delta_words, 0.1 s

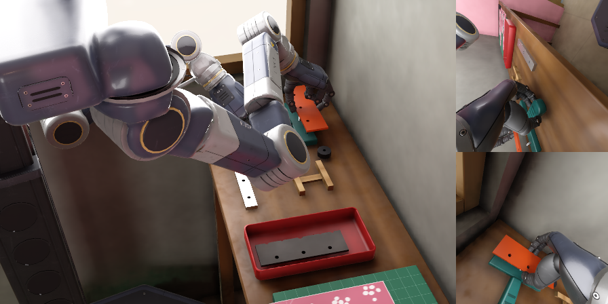R 151 783 1048, 0 100 -1, 98 0 21, 43, tips 15 17 124, 24 75 125, 6 76 125, -10 43 56, -22 42 50. L 31 816 1020, 58 76 28, -31 -11 94, 26, tips 16 -25 124, 24 -66 125, 7 -66 125, -10 -43 56, -22 -42 51. Base. Camera 1638, -2 66 75, 100 3 0

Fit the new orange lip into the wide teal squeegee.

R down 2 tipaway 0 close 15t501514497i499492498m500493498r500499500l501500501 L right 0 tipaway 0 close 14t503466486i497518493m499516494r500501500l501501500 B500500500
